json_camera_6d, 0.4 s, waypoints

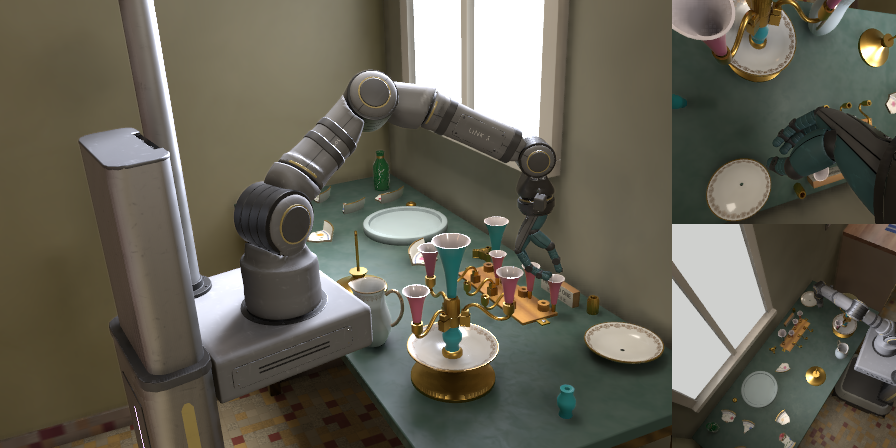R 398 86 1259, 61 79 -5, -59 50 64, 13, tips 13 26 105, 20 52 105, 5 52 105. Base. Camera 761, -7 -92 -38
{"arm": {"position": [0.398, 0.086, 1.259], "rotation": [-0.528, 0.360, -0.770, -0.591, 0.495, 0.637], "gripper": 0.013, "thumb": [0.013, 0.026, 0.105], "index": [0.020, 0.052, 0.105], "middle": [0.005, 0.052, 0.105]}, "base": [0.000, 0.000, 0.000]}

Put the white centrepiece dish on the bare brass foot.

{"arm": {"position": [0.458, 0.202, 1.306], "rotation": [-0.252, 0.388, -0.887, -0.604, 0.653, 0.457], "gripper": 0.014, "thumb": [0.013, 0.027, 0.105], "index": [0.020, 0.053, 0.105], "middle": [0.005, 0.052, 0.105]}, "base": [0.000, 0.000, 0.000]}
